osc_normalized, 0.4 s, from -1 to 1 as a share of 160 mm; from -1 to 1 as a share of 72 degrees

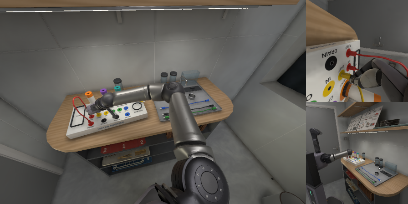R 629 -74 942, 64 -17 -75, 26 96 1, 0, tips 13 33 105, 14 43 105, 6 38 53, -8 36 46. Base. Head -43 45. Camera 106 -56 1410, 53 -48 -70, -68 -74 0

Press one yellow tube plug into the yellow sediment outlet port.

[0.018, -0.004, -0.004, 0.000, 0.000, 0.000, 1.00, 0.000, 0.000, 0.000, 0.000, 0.000, 0.000, 0.000, 0.000, 0.000, 0.000, 0.000, 0.000, 0.000, 0.000, 0.000, 0.000, 0.000]
